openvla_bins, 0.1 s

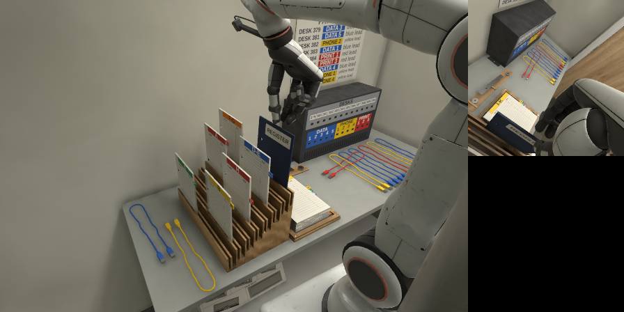R 129 -108 737, -13 91 39, 84 -10 53, 13, tips 21 49 177, 33 83 178, 9 84 178, -14 57 94, -31 56 84. Base. Camera 705, -1 -85 -53

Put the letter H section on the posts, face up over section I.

116 132 120 138 133 118 24 128 128 128 128 128 128 128 128 128 128 128 128 128 128 128 128 128 128
